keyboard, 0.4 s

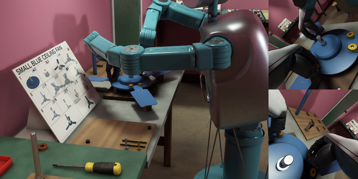R 18 541 1637, 0 100 0, -18 0 98, 10, tips 14 34 124, 24 59 125, 5 59 125. L -110 540 1564, 0 100 1, -52 1 -85, 10, tips 15 -33 124, 24 -59 125, 6 -58 125. Base. Camera 616, -1 36 93, 100 2 0

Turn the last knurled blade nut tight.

R> a1 q18 z5 thumb -3 -14 4 index 1 6 1 middle 0 6 1 L> a1 w1 q18 z5 thumb 0 14 3 index 1 -8 1 middle 0 -7 1
